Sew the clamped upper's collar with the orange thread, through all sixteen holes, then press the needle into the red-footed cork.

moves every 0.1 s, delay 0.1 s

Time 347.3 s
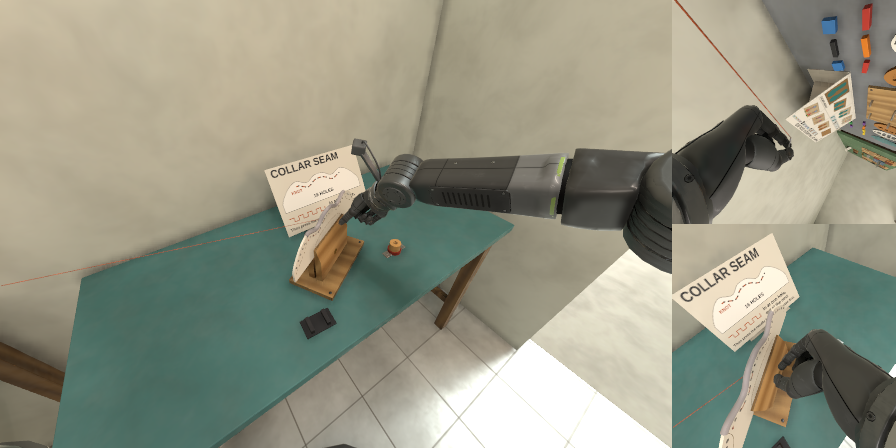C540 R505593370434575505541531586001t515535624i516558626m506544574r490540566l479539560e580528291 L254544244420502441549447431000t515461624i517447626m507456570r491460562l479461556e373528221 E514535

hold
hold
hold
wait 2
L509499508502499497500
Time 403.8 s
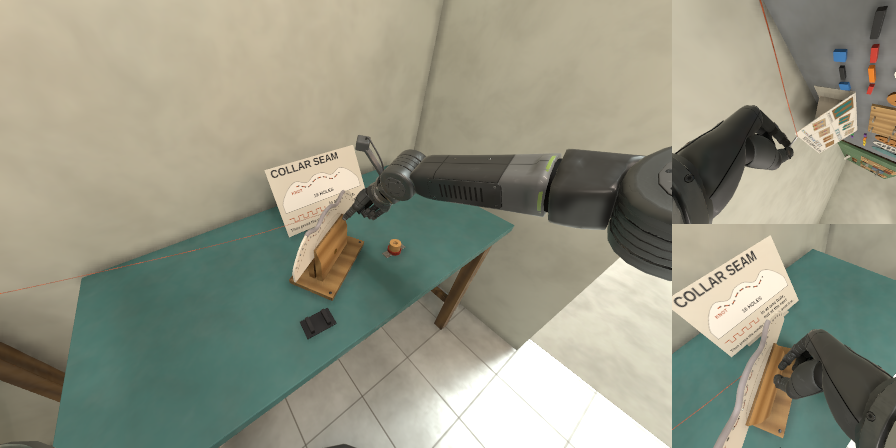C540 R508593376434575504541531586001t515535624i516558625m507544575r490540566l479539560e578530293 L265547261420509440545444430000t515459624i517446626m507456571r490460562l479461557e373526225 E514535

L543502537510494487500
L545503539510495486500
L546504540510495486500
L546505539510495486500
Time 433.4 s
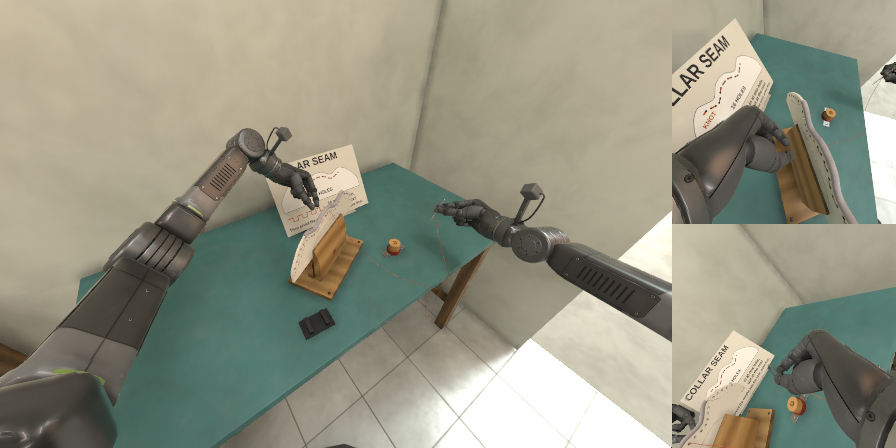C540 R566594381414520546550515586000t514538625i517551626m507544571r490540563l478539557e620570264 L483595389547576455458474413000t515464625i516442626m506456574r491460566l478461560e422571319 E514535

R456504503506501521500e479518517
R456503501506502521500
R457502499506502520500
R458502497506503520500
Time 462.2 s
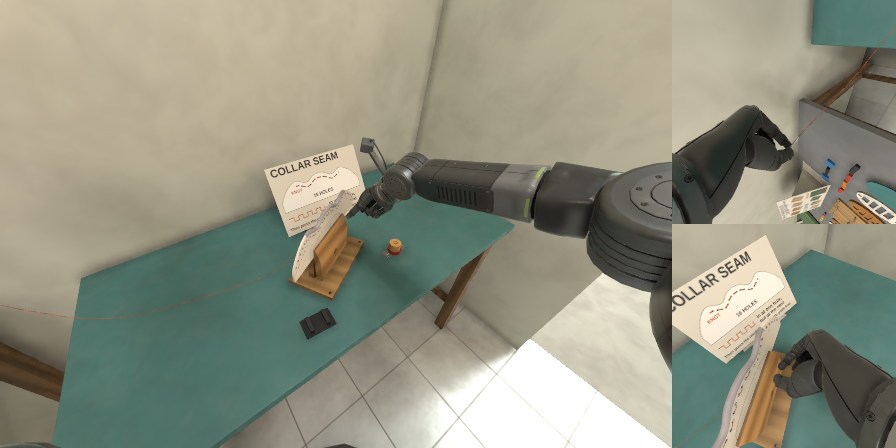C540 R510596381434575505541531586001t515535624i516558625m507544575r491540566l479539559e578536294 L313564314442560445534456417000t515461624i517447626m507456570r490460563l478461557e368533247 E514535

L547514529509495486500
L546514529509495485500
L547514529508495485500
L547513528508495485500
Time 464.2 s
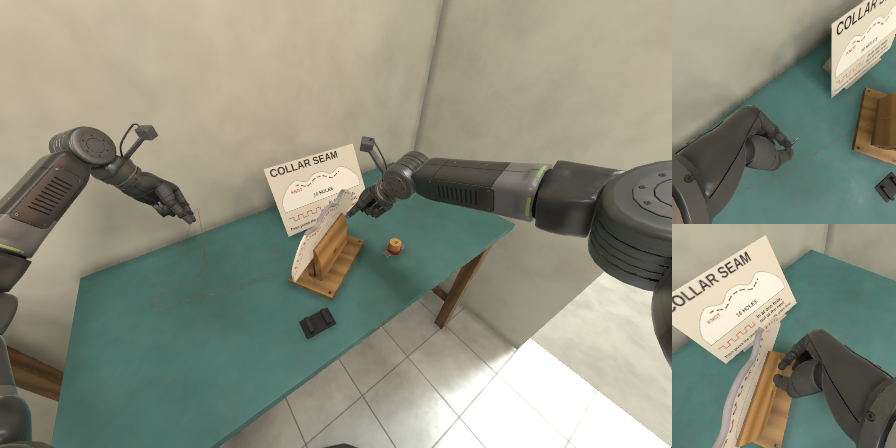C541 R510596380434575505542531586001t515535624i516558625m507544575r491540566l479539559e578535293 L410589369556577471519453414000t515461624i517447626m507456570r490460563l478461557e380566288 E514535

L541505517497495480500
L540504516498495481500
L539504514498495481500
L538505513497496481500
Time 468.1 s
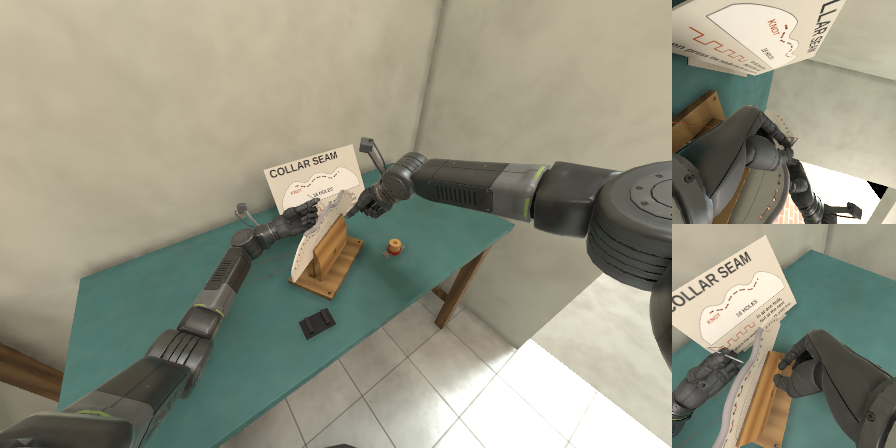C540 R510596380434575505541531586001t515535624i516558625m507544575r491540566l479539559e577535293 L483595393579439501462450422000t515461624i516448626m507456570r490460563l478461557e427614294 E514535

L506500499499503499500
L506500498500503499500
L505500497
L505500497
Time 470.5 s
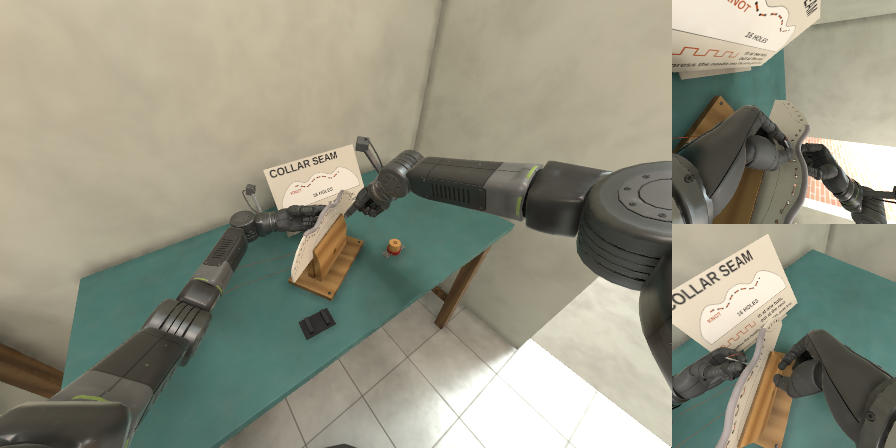C540 R508596381436576504541531586001t515535624i516558625m507544575r491540566l479539559e574536294 L489599389590463475459450424000t515461624i516448626m507456570r490460563l478461557e426604303 E514535

R487498504499499496500e481511505 L509498495
R490499502499499497500 L508498496
R493499501 L506499496
R496498501500500499500
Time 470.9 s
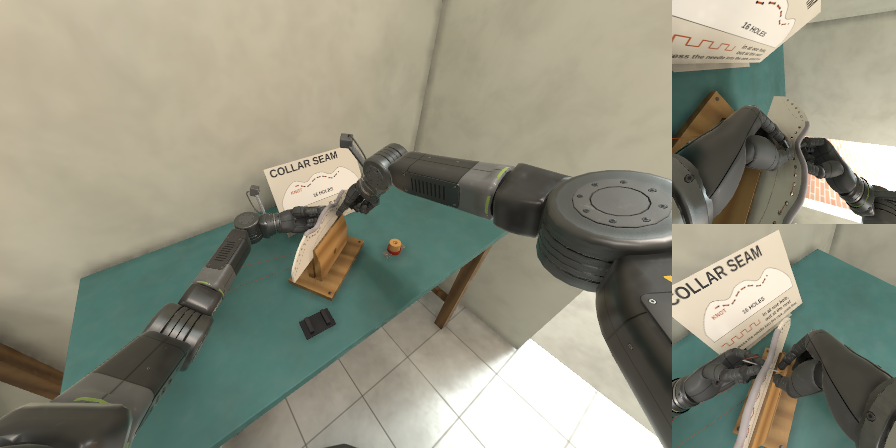C540 R503596383440580500541531586001t515535624i516558625m507544575r491540566l479539559e567539296 L492599388590463476459450424000t515461624i517448626m507456570r490460563l478461557e427606302 E514535

L502499498
hold
R502498499500500500500
hold
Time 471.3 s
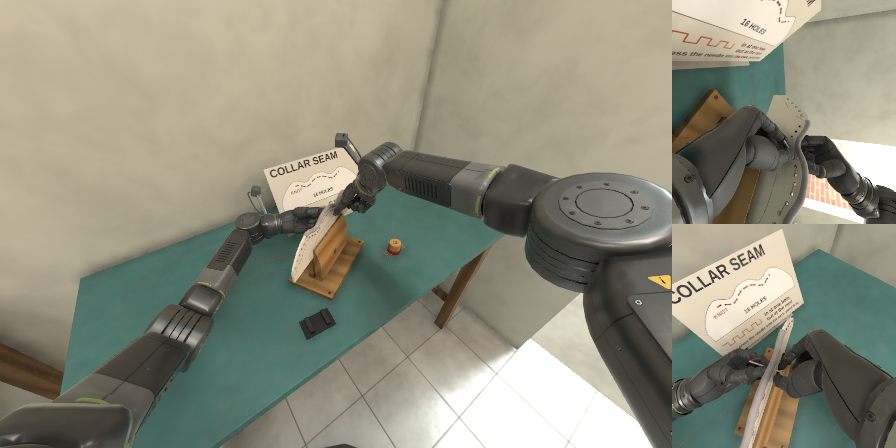C540 R501596384440580500541531586001t515535624i516558625m507544575r491540566l479539559e565540297 L493599387590463476459450424000t515461625i517448625m507456570r490460563l478461557e427606302 E514535

hold
R500499498
hold
hold
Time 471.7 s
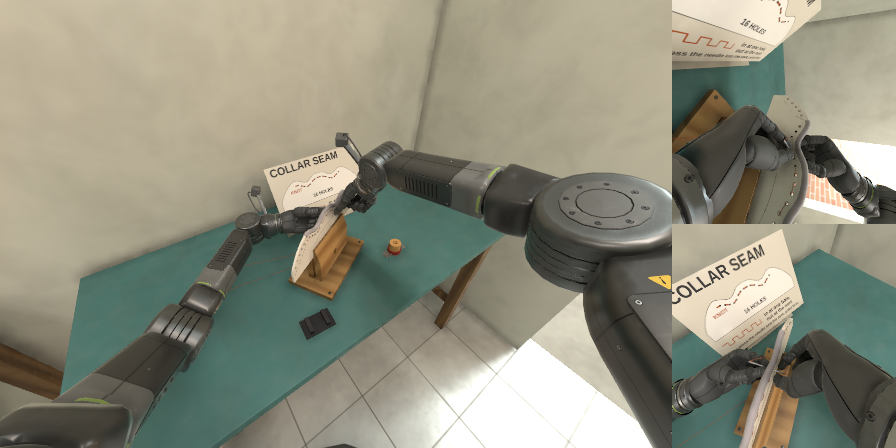C540 R501596384440580500541531586001t515535624i516558625m507544575r491540566l479539559e565540296 L493599387590463475459450424000t515461625i517448625m507456570r490460563l478461557e427606302 E514535

R501498498
hold
R501498498
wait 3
Rt499505500i500496500
hold
Rt500505500i501495500
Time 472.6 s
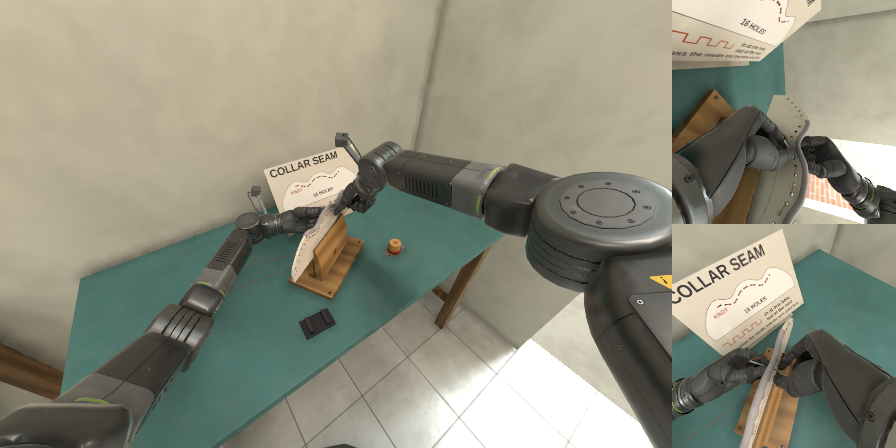C540 R501596383440580500541531586000t515537625i516557626m507544575r491540566l479539559e565540296 L493599387590463475458450424000t515461625i517448625m507456570r490460563l478461557e427606302 E514535

Rt500505500i500495500
Rt500503499i500497499m500500499 Lt500497499i501503499
Ri500497499m500500498r499500499l500500499 Lt500500499i500499500m500500502r500500501l501500501
Ri501497498m500500497r499500498l500501498 Lt500503500i500495500m500500503r500500502l500500502
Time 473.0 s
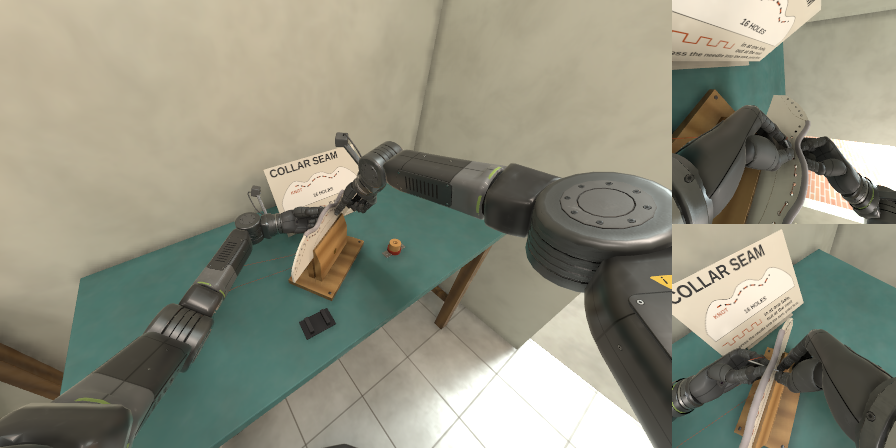C540 R501596383440580500541531586000t515540625i516554626m507544574r490540566l479539559e565540296 L493599387590463475458450424000t515461624i517448626m507456570r490460563l478461557e427606302 E514535

Rt501503499i500500499m500500497 Lt500503500i499494500m500500504l500500502
Ri500500499r500500498 Lt500503500i499494500r500500502l500500502
Li499494500r500500502
R502499497501500499500e502504500 L499499498t499503501
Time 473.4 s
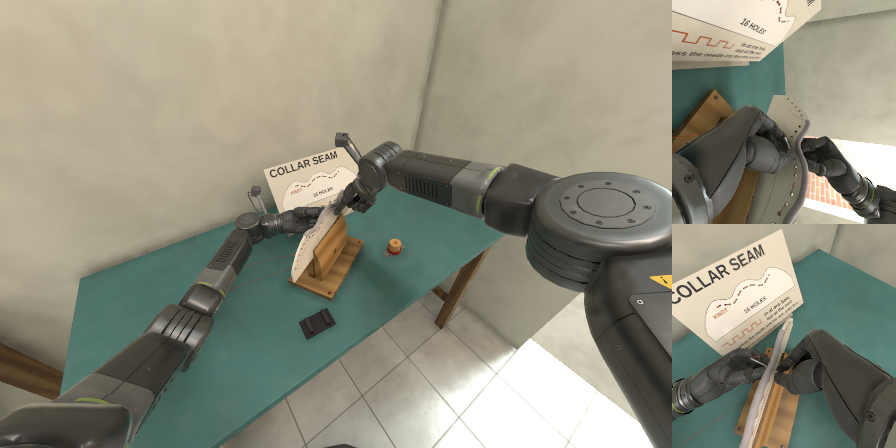C540 R501596383440580500541531586000t515538625i516552626m507544571r490540563l478540557e565540296 L493599387590463475458450424000t515464624i516444625m507456574r490460565l478461559e427606302 E514535

R505499495503500497500e506502500 L495500500i499496501
R509500493505500494500e510499499 L492501501t500498499i499500500m500500499r500500499
R510500493507499491500e509493497 L490502501t500496499i500502500m500500497r500500498l501500498
R510501493508499490500e507491497 L490504500t500499500m499500500r500500501l501500500
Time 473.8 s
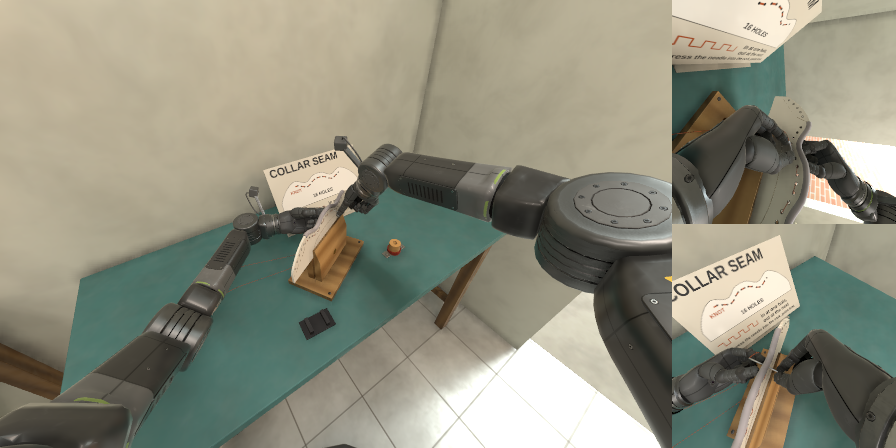C540 R504597382445583504543524587000t515538625i517552626m507544571r490540563l478540557e567539296 L491600388590463475458450424001t515464624i516440625m507456574r490460566l478461560e426605302 E514535

R509500493509499489500e503487497 L491504500m500500501r500500501
R508501493508499491500 L493504499l500500501
R507501495506499493500 L496503498
R505501497504500496500t500502499 L498502498
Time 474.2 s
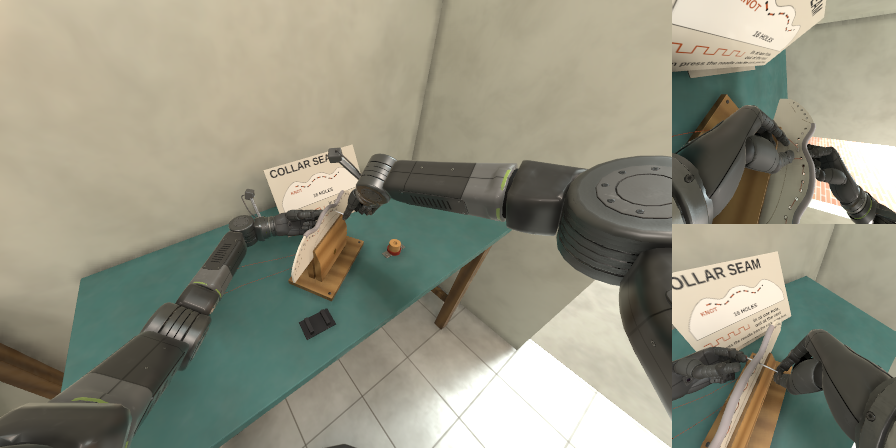C540 R507598381457589513544508590000t515538625i517552626m507544571r490540563l478540557e570535295 L487602388590463475459450424001t515465625i516442625m507456574r490460566l479461560e426605302 E514535

R502500498502500498500t500501500 L500500499
Rt500499500i500501501
Rt500499500i499503501
Rt500498500i499504501
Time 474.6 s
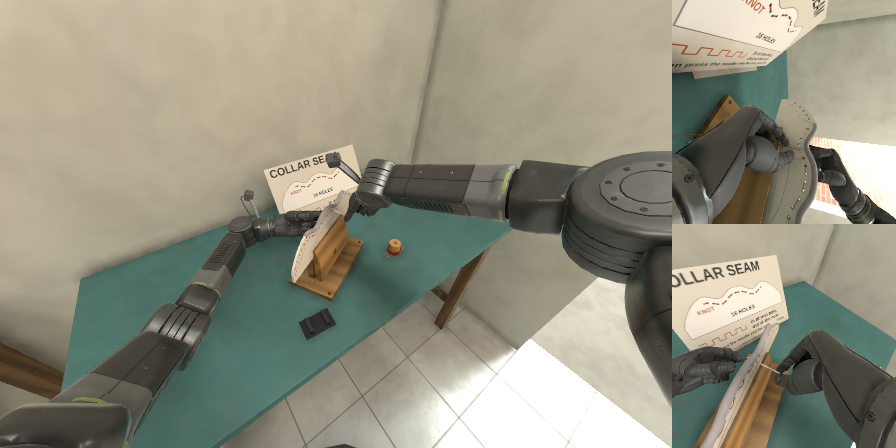C540 R508598380459590515544505590000t515537625i517552626m507544571r490540563l478540557e570534295 L487603388590463476459450424001t515465625i516442625m507456574r490460566l479461560e426605302 E514535

Rt500497500i499503501
Rt500497500i499506500m500500501r500500501l500500501
Rt500500499i499504499m500500502r500500502
Ri500504499m500500503
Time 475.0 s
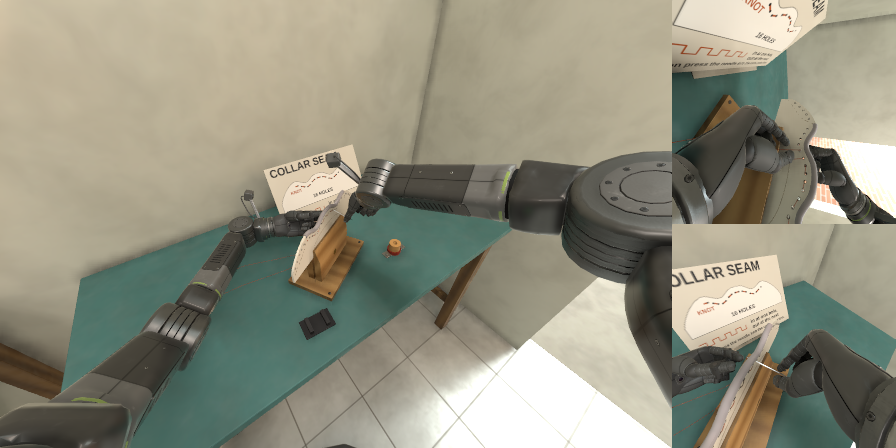C540 R508598380459590515544505590001t515534625i516556627m507544571r490540563l478540558e570534295 L487602388590463475459450424001t515465625i516442625m507456574r490460566l479461560e426605302 E514535

Ri500502499r500500502l501500501
R501498499
hold
R497497501499500497500l500499501
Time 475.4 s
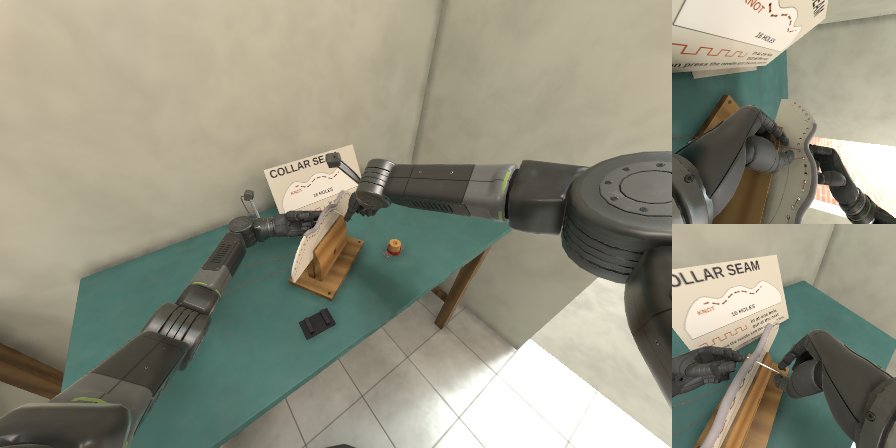C540 R508598380459590515544505590001t515535624i516559626m507544574r490540566l479540559e570534295 L487602388590463475459450424001t515465625i516442625m507456574r490460566l479461560e426605302 E514535

R490496505497499492500e477508505
R485496506495499490500e468513507
R485497506495499490500e466514506
R489496504496499492500e472513504
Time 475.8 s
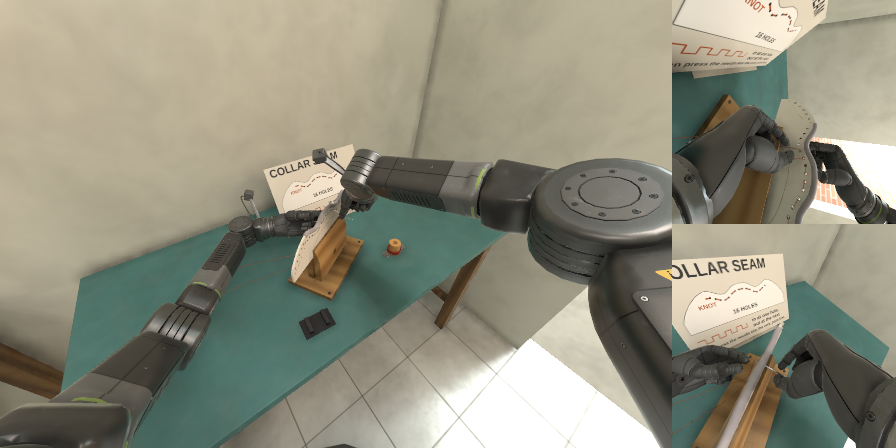C540 R504597382468594510544505590001t515535624i516559626m507544574r490540566l478539560e563536296 L487602388590463475459450424001t515465625i516442625m507456574r490460566l479461560e426605302 E514535

R493496502497499494500e477510503
R496498499e487508502
hold
hold
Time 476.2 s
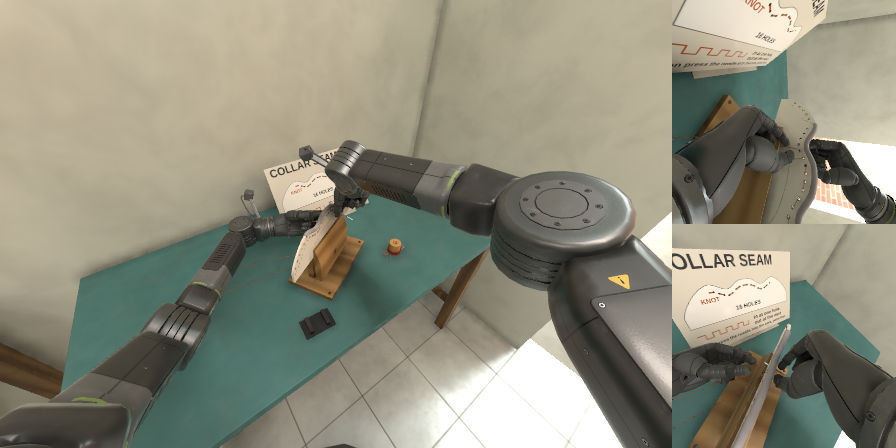C540 R501597383475597506543506590001t515535624i516559626m507544574r490540566l478539560e555540297 L487602388590463475459450424001t515465625i516442625m507456574r490460566l479461560e426605302 E514535

R501498499500500500500
hold
hold
hold
hold
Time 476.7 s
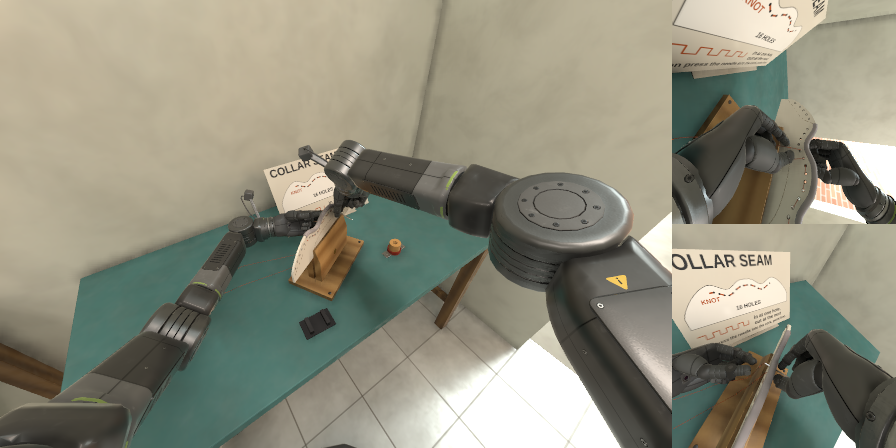C540 R501597383475597506543506590001t515535624i516559626m507544574r490540566l478539560e554540297 L487602388590463475459450424001t515465625i516442625m507456574r490460566l479461560e426605302 E514535

R502499499
hold
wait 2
Rt500502500i500496499
Rt500504500i501494500
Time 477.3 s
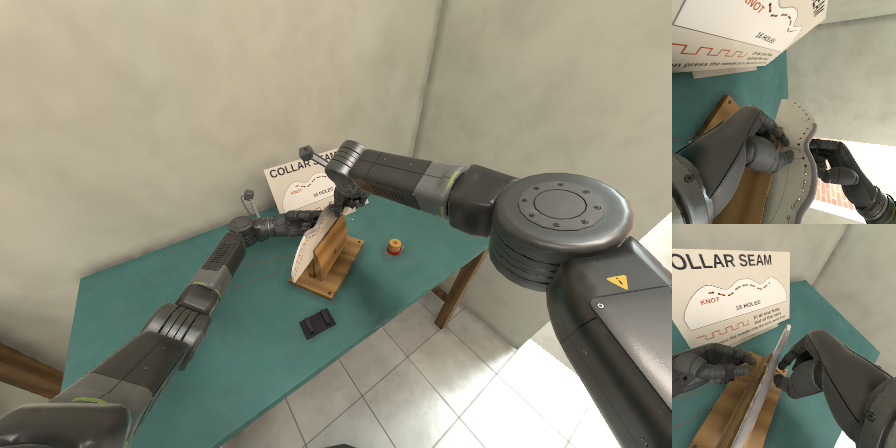C540 R502597384475597506543506590001t515535624i516559626m507544574r490540566l478539560e555540297 L487602388590463475459450424001t515465625i516442625m507456574r490460566l479461560e426605302 E514535

Rt500504500
Rt500504500i501495499
Rt500504500i500496499
R503499498t500502499i500496499
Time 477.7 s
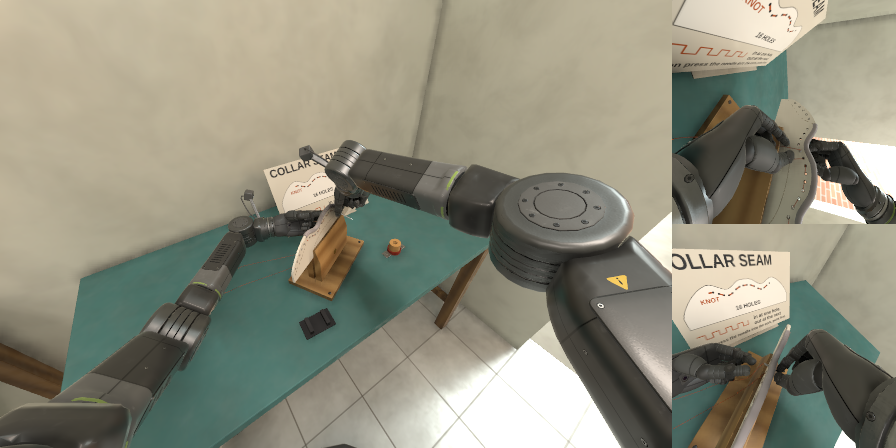C540 R502597384475597506543506590000t515539625i517553626m507544574r490540566l478539560e555540297 L487602388590463475459450424001t515465625i516442625m507456574r490460566l479461560e426605302 E514535

R505499497m500500499r500500498l500500499 L500498499
R508500496m500500498l501501498e508504501 L497496504502500502500
R510501494m500500497r500501498e512505501 L494493509505500505500
R512502493t500503499r500501498l500500498e516506500 L497489511510500509500
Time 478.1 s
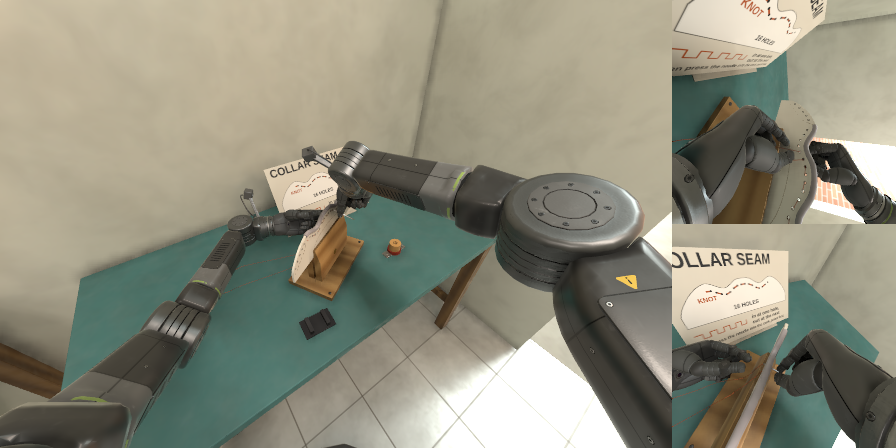C540 R504597383475597506543506590000t515538624i516552626m507544572r490540564l479539558e557540297 L486602389590465475459450423001t515465625i516442625m507456574r490460566l479461560e426604303 E514535

R514501492e518506500 L502488510513500512500
R519499490e525509499 L505487508514501514500
R526497487499500499500e531510497 L504489506514502515500
R538494485496499499500 L502491504515503515500
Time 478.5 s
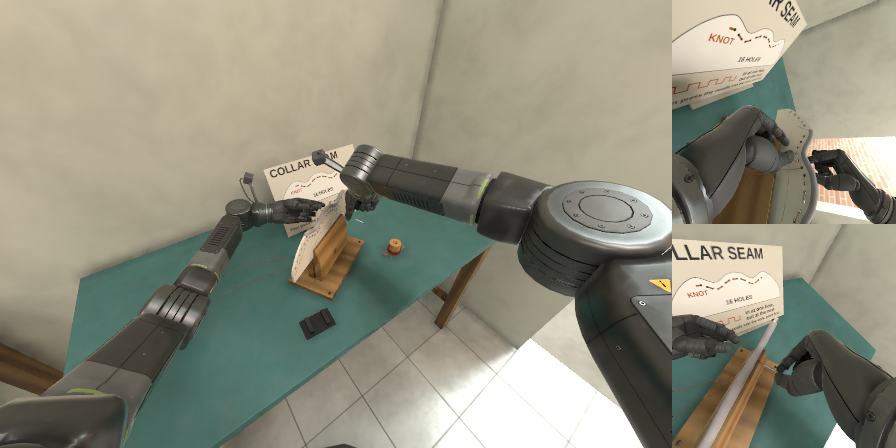C540 R510598380475597506543506590000t515538624i516552626m507544571r490541563l478539557e565542297 L486599393594485470466458416001t515465625i516442625m507456574r490460566l479461560e426598308 E514535

R547490484493498499500 L501493502514504515500
R554486483492497499500 L501495500513505515500
R555486482492497498500 L501496498513506515500
R556487482492496498500e538492483 L500497498512506515500
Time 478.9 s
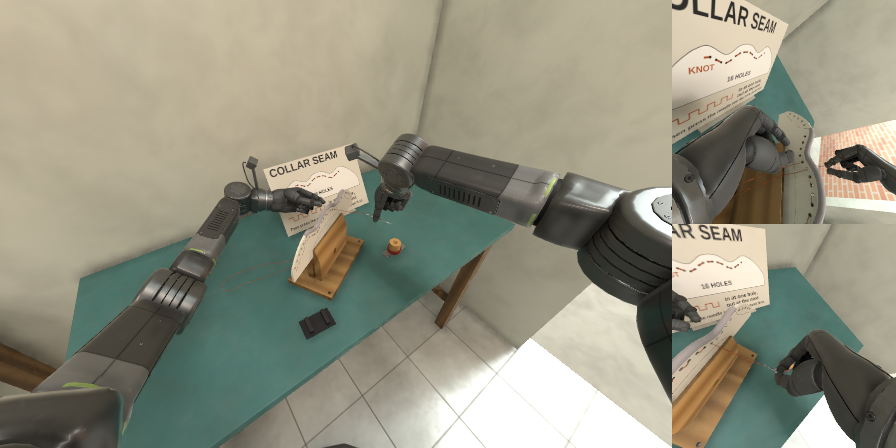C541 R528594373477597497541512590000t515539624i516552626m507544571r490541563l478539557e581542293 L486597394593511464469468411001t515465625i516442625m507456574r490460566l479461560e425592311 E514535

R556488481493495498500e537491481 L499496498512507515500
R556488480495494498500 L500496499511507516500
R556489480496494497500 L502496499511508516500
R555490480497494497500 L503495500510508517500
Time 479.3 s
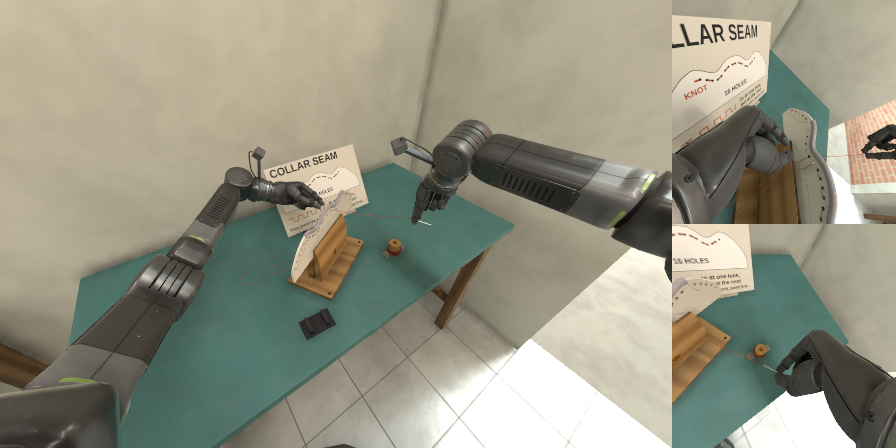C540 R551590366480597488535519592000t515539624i516552626m507544571r490541563l478539557e597539285 L486598394584536459466475409001t515465625i516442625m507456574r490460566l479461560e424586314 E514535

R554490480497494497500 L503495500510508517500
R555490480498494496500e530496473 L502494500509508517500
R556490479499494495500 L502495499508508517500
R555491479500494494500 L503494500506507517500
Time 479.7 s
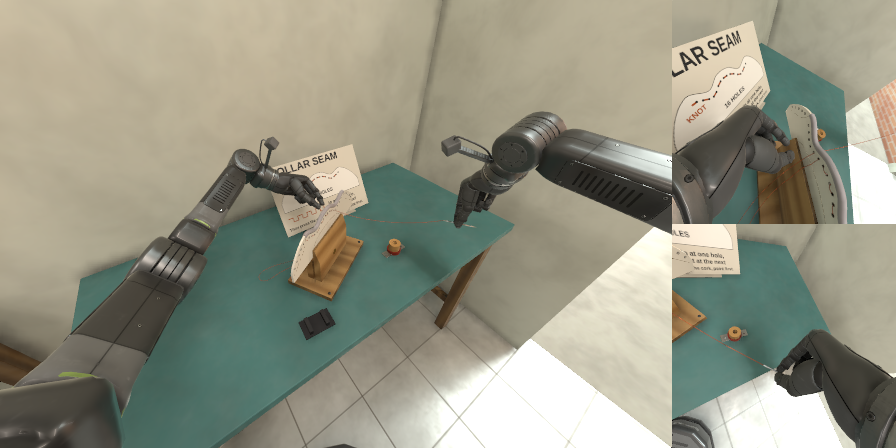C540 R573586358486598483528520594000t515539624i516552626m507544571r490541563l478539557e610539275 L486598394568559456461478411001t515465625i516442625m507456574r490460566l479461560e426579318 E514535

R555492479500494493500 L503496499505507517500
R554492480501494492500 L502497499503506514500
R555492480501495491500e520497471 L501498499502504511500
R553493479501495490500 L500499498501502506500
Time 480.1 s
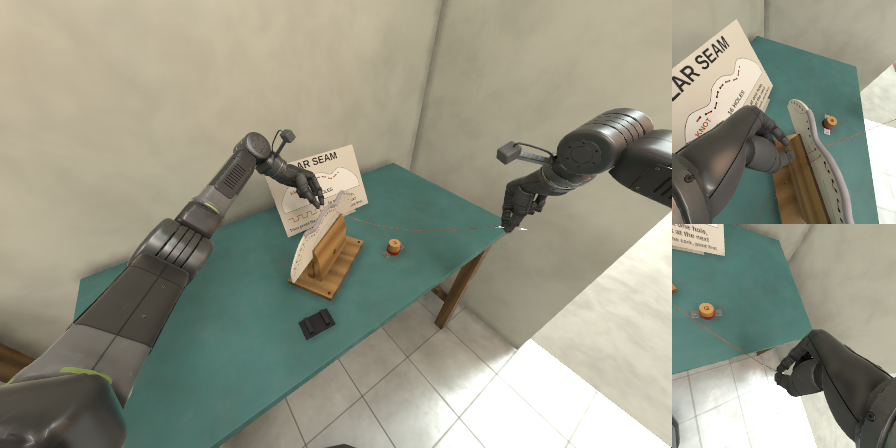C540 R595583350497599483522517596000t515539624i516552626m507544571r490541563l478539557e621539263 L486597395550574455458475413001t515465625i516442625m507456574r490460566l479461560e430571321 E514535

R554493479500495489500 L500499498
R553493479500495489500
R554494479501495488500
R553494479501496487500e513500475
